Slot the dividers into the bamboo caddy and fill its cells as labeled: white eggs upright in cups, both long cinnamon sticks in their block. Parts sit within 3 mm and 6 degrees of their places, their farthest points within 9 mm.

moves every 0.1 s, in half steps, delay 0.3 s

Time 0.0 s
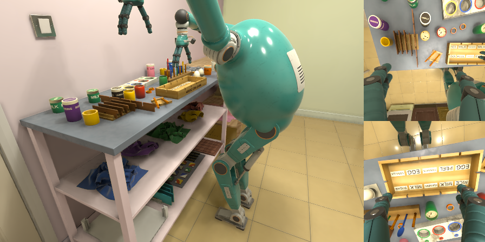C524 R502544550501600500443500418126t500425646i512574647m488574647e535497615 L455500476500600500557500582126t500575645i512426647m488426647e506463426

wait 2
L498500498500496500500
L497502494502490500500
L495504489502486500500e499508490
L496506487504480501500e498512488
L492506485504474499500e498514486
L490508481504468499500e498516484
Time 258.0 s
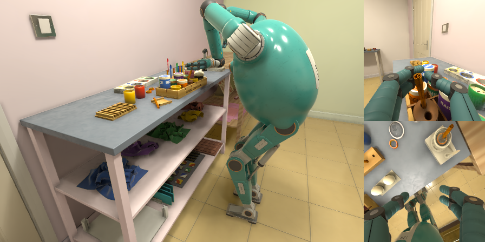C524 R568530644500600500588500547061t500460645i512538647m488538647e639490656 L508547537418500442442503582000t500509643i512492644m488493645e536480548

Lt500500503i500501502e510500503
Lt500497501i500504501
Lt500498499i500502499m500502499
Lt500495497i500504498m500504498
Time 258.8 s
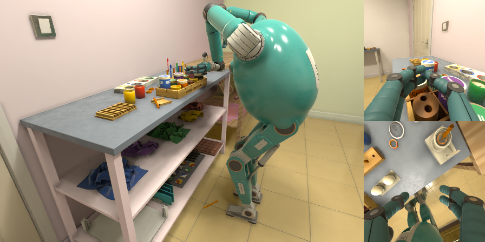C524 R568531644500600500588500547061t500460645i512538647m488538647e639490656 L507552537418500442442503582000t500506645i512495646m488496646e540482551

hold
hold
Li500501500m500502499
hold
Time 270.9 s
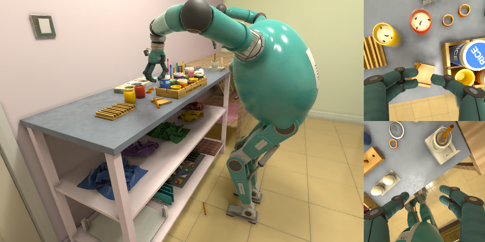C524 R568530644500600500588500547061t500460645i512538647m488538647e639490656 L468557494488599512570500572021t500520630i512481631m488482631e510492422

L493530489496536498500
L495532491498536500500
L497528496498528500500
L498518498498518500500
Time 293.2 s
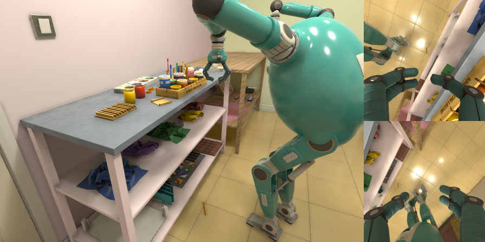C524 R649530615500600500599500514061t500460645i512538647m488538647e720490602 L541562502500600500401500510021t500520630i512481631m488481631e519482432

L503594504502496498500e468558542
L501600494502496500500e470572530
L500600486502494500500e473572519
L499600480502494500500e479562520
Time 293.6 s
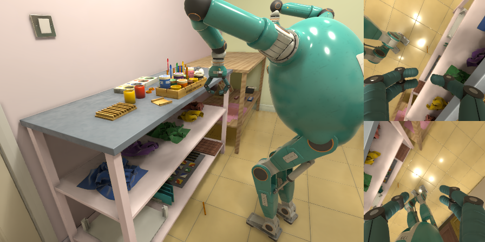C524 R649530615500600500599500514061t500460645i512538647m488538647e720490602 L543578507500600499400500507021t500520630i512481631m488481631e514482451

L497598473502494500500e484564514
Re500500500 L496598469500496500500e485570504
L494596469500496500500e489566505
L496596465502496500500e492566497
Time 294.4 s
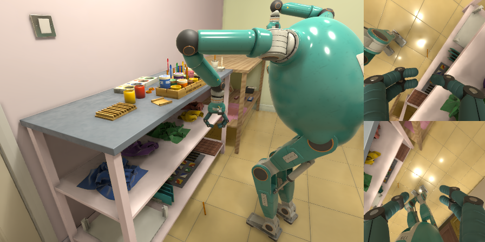C524 R649530615500600500599500514061t500460645i512538647m488538647e721490602 L542625497500600500400500499021t500520630i512481631m488481631e506512458

L499520492
hold
hold
hold
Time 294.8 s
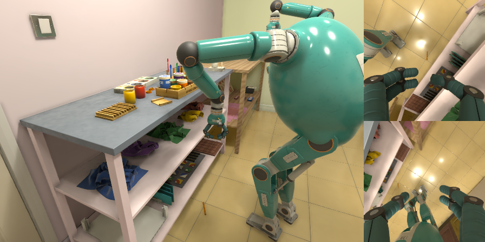C524 R649530615500600500599500514061t500460645i512538647m488538647e720490602 L541636492500600500400500497021t500520630i512481631m488481631e506522457

Le502508484
L502500500e504520466
Le507528461
Le507526461
Le509526461
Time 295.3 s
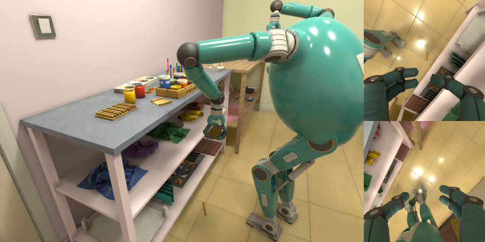C524 R649530615500600500599500514061t500460645i512538647m488538647e721490602 L541637492500600500400500497021t500520630i512481631m488481631e506524456

L500500502e511528463
Le513530463
L500500500e513528465
Le515528466
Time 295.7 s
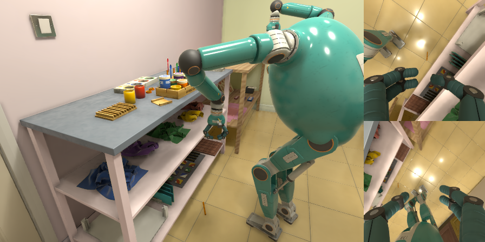C524 R649531615500600500599500514061t500460645i512538647m488538647e721490602 L541637492500600500400500497021t500520630i512481631m488481631e507530447

Le516530468
Le518532468
Le518532468
Le520532468
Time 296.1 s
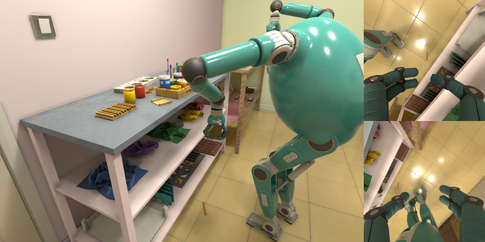C524 R649531615500600500599500514061t500460645i512538647m488538647e720490602 L541636492500600500400500497021t500520630i512481631m488481631e510536439

Le524536469
L502500502502498500500e526538467
Le528540469
L500500500500500500500e532544470
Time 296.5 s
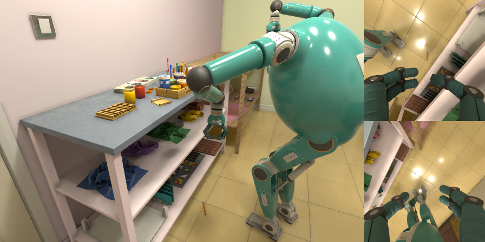C524 R649531615500600500599500514061t500460645i512538647m488538647e721490602 L541636492500600500400500497021t500520630i512481631m488481631e514543432

Le536546470
Le542550473
Le545552476
Le549554478
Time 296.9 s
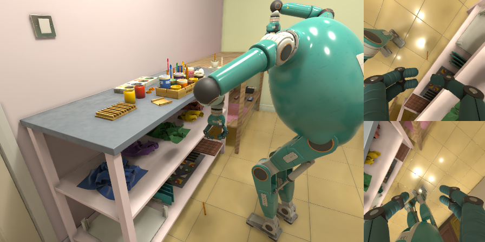C524 R649531615500600500599500514061t500460645i512538647m488538647e720490602 L541636492500600500400500497021t500520630i512481631m488481631e521552426

Le548550484
hold
hold
hold
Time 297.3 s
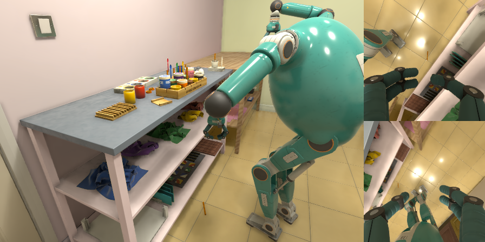C524 R649531615500600500599500514061t500460645i512538647m488538647e720490602 L541636492500600500400500497021t500520630i512481631m488481631e531563420

hold
L500502500
R500506500 L500506498e506510499
R500514500e498518504 L502514498e506520497
R500522500e497528506 L502520498e504528499
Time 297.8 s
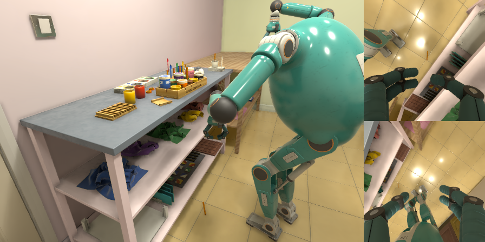C524 R649531615500600500599500514061t500460645i512538647m488538647e721490602 L541636492500600500400500497021t500520630i512481631m488481631e534566419

R500526500e497534506 L502524500e502532500
R500530500498500500500e497540508 L502530500500500498500e502536500
R500536500e497546508 L500536500e502542500
R500542502e497548506 L500542500e502546500
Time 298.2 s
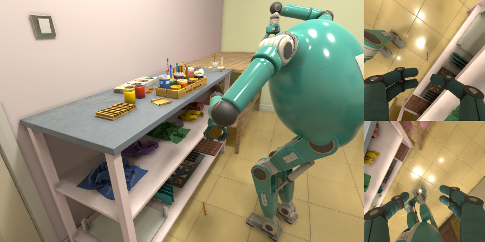C524 R649534615501600500599500514061t500460645i512538647m488538647e720494603 L541640492500600500400500497021t500520630i512481631m488481631e535570419

R500548500e499548504 L500548500e504548502
R500552500e502546502 L498552500e506550503
R500548500e500544502 L498548500e504546502
R500540500e500542502 L500542502e502544502
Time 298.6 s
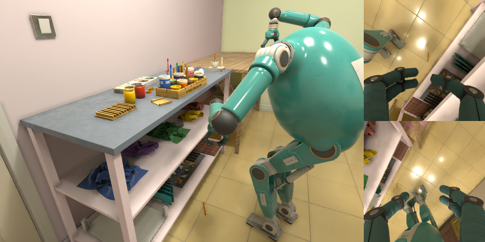C524 R649542615501600499599499514061t500460645i512538647m488538647e720503604 L542648492501600500400501497021t500520630i512481631m488481631e536579418

R500538500e500540502 L500538502e502542502
R500540500e500538502 L500538500e502540500
R500540500e500536500 L500540498e502540500
R500540500e500538500 L500542500e502542502
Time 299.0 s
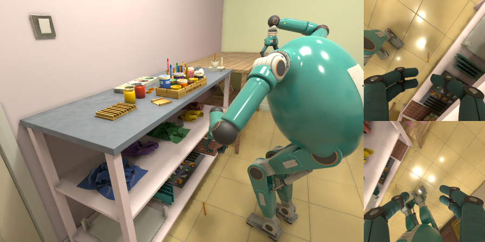C524 R649553615501600499599500514061t500460645i512538647m488538647e720513604 L541659492501600500400501497021t500520630i512481631m488481631e536590418

R500542500e500540502 L500542500e502542502
R498540500e500538502 L500540500e502542502
R500542500e500538502 L500542500e502542502
R500542500e500538500 L500540500e502542502
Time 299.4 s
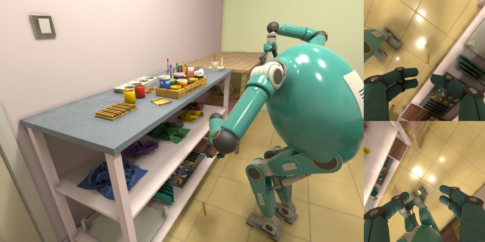C524 R649562615501600499599499514061t500460645i512538647m488538647e720522604 L541668492501600500400501497021t500520630i512481631m488481631e537599418

R500542502e500538500 L500542500e502542502
R500542500e500538500 L500542500e500542502
R500540500e500540502 L498540500e500542502
R500542500e500540500 L498542500e500542502
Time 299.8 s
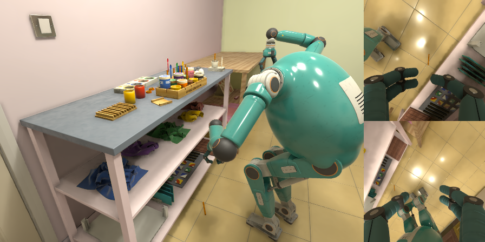C524 R649571615500600499599500514061t500460645i512538647m488538647e720531604 L541677492501600500400501497021t500520630i512481631m488481631e537608418

R500542502e498540500 L500542500e500544502
R500544500e498540500 L500544500e500546502
R500544500e500540500 L500546500e502546502
R500542500e498538500 L500542500e500544502
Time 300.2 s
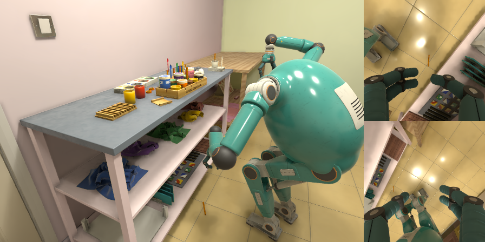C524 R649580615501600499599500514061t500460645i512538647m488538647e720539604 L541686492501600500400501497021t500520630i512481631m488481631e537617418

R500542500e498538498 L500542500e500544502
R500540500e498540498 L500540500e498544502
R500540500e498540498 L500540500e498544502
R500544500e499538496 L500544500e502546502
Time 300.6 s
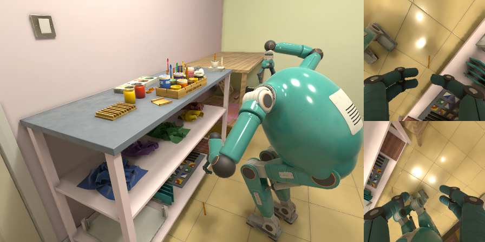C524 R649590616501600499599500514061t500460645i512538647m488538647e720548604 L541696492501600500400501497021t500520630i512481631m488481631e538627418

R500540500e499536496 L500542500e502546502
R500540500e499536494 L500542500e500544502
R500540500e499538494 L500540500e500544502
R500540500e499536494 L500538500e500544500
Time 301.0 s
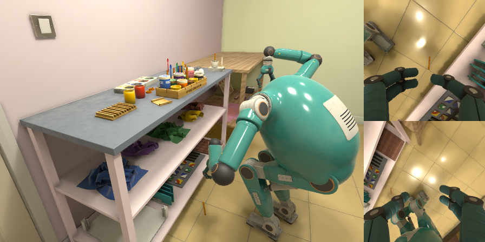C524 R649600616501600499599500514061t500460645i512538647m488538647e720557603 L541705492501600500400501497021t500520630i512481631m488481631e537637418

R500542500502500500500e499536492 L498542500e502546500
R500544500e501534490 L498544502500498502500e504546501
R500538500e501530490 L500538502e504542501
R502536498e500528488 L500536500500500500500e504538501
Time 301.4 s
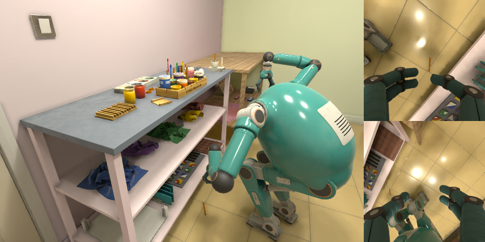C524 R649608616501600499599500514061t500460645i512538647m488538647e720565602 L541714492501600500400501497021t500520630i512481631m488481631e537646418

R502536498e500526486 L498538500e506538499
R500534498e500524488 L500536500e508538499
R500530500e500522488 L500530500e508534499
R500524500e499518490 L500524500e508530499
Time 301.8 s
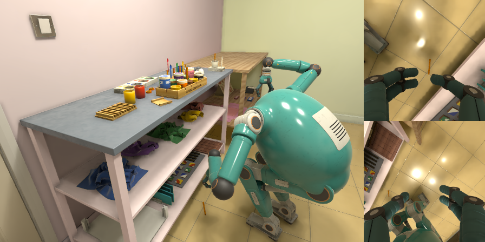C524 R649617615501600500599499514061t500460645i512538647m488538647e720572599 L541723492500600500400500497021t500520630i512481631m488481631e538656418

R500518500e501510490 L500518500e510522499
R500512500e501500490 L500512500e512514500
Le510508499
R500502500
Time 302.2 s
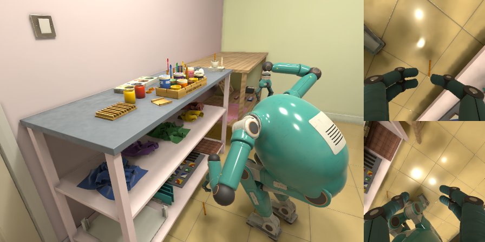C524 R649624615501600500599499514061t500460645i512538647m488538647e720577597 L541730492500600500400500497021t500520630i512481631m488481631e540664418

L500502500
hold
hold
L498514504
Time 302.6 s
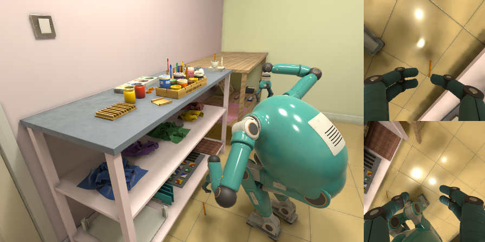C524 R649625615501600500599499514061t500460645i512538647m488538647e720577595 L541731492501600500400501497021t500520630i512481631m488481631e542666418

L495532509
L490554515
L488568519
L485578520
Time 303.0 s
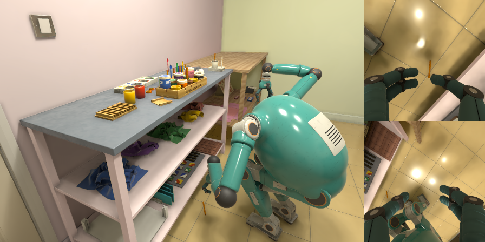C524 R649625615501600500599499514061t500460645i512538647m488538647e720577595 L541733493500600500400500497021t500520630i512481631m488481631e542666419

L485582520502502502500
L485582522
L485580522
L485580524
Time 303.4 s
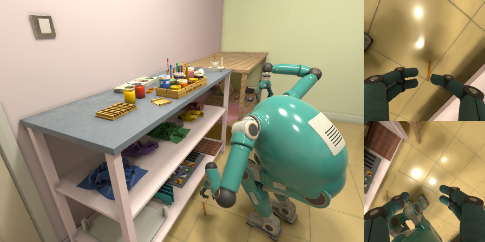C524 R649625615501600500599499514061t500460645i512538647m488538647e720577595 L537749497500600500400500497021t500520630i512481631m488481631e543672424

L483578524
L485570522
L488560519
L490544515
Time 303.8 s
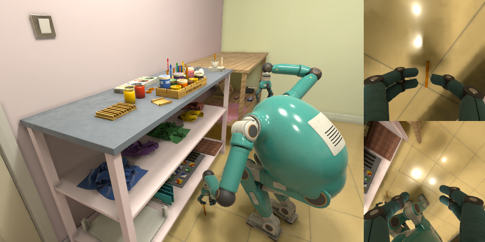C524 R649625615501600500599499514061t500460645i512538647m488538647e720577595 L534767502500600500400500497021t500520630i512481631m488481631e545680432

L493528509
L497514506
hold
hold
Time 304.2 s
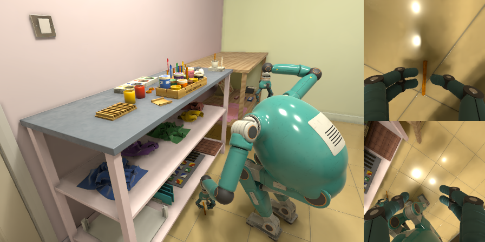C524 R649625615501600500599499514061t500460645i512538647m488538647e720577595 L531779506500600500400500497021t500520630i512481631m488481631e546685441

hold
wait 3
L498508498
L498516498
L500522500
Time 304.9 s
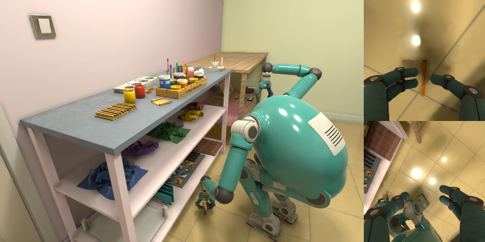C524 R649625615501600500599499514061t500460645i512538647m488538647e720577595 L531780506500600500400500497021t500520630i512481631m488481631e546686442

L500526500
L500528498
L500526500
L500522500
